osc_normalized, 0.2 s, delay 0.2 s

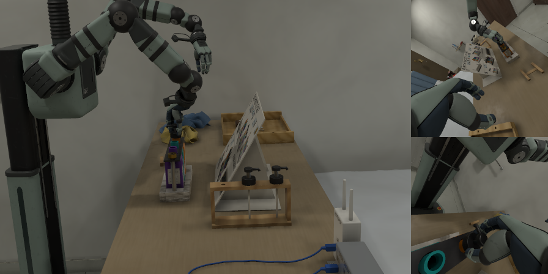R 423 -47 172, -3 2 -100, -57 82 3, 29, tips 12 18 105, 20 59 105, 5 59 105, -8 36 47. L 469 363 310, 0 -1 -100, -50 87 -1, 41, tips 13 -12 104, 19 -66 106, 5 -66 106, -8 -34 56. Base. Camera 726 -1743 603, -12 96 -26, 99 11 -5

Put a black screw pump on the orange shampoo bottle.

[0.004, 0.002, -0.004, 0.000, 0.000, 0.000, 0.65, 0.000, 0.000, 0.000, 0.000, 0.000, 0.000, 0.000, 0.000, 0.000, 0.000, 0.000, 0.000, 0.000, 0.000, 0.000, 0.000, 0.000, 0.000, -0.03, 0.000, 0.000, 0.000, 0.000, 0.000, 0.000, 0.000, 0.000, 0.000, 0.000, 0.000, 0.000, 0.000, 0.000, 0.000]
